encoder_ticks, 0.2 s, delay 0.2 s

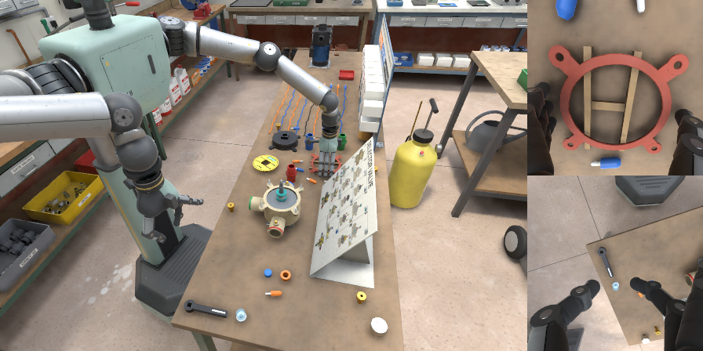R joints 123 56 -123 121 -76 12 60, 453 -299 292, 1 0 -100, -1 100 0, 36, tips 0 -28 145, 23 99 133, 0 26 147, -23 101 131. L joints 77 32 -122 40 -54 20 35, 623 438 19, 0 0 -100, -30 96 0, 126, tips 0 83 141, 23 -81 142, 0 -81 142, -23 -81 142. Torso joints 820. Base. Camera 903 -589 857, -38 65 -65, 88 47 -5
3448,2686,648,3424,1180,2189,2736,36,0,-28,145,23,99,133,0,26,147,-23,101,131,2922,2414,662,2500,1430,2279,2444,126,0,83,141,23,-81,142,0,-81,142,-23,-81,142,820,0,0,2048

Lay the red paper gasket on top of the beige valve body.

3448,2686,648,3424,1180,2189,2735,36,0,-28,145,23,103,129,0,27,147,-23,103,129,2922,2416,663,2504,1430,2276,2445,123,0,71,145,23,-74,145,0,-74,145,-23,-74,145,820,0,0,2048
